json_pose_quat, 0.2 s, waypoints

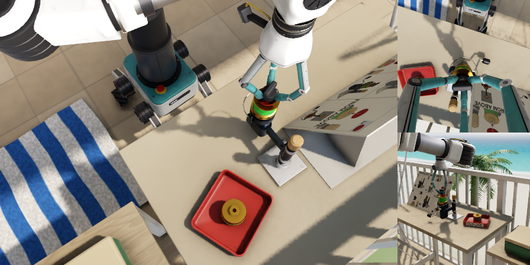R 574 -1 208, 0 0 -100, 28 96 0, 22, tips 0 -20 197, 13 7 197, -15 9 197. Camera 761 -292 796, -32 19 -93, 60 80 -4
{"arm": {"position": [0.574, -0.001, 0.208], "rotation": [0.002, 0.141, 0.990, 0.000], "gripper": 0.022, "thumb": [0.000, -0.020, 0.197], "index": [0.013, 0.007, 0.197], "middle": [-0.015, 0.009, 0.197]}}

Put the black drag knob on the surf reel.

{"arm": {"position": [0.574, -0.002, 0.207], "rotation": [0.001, 0.139, 0.990, 0.000], "gripper": 0.019, "thumb": [0.000, -0.021, 0.197], "index": [0.014, 0.007, 0.198], "middle": [-0.015, 0.009, 0.198]}}
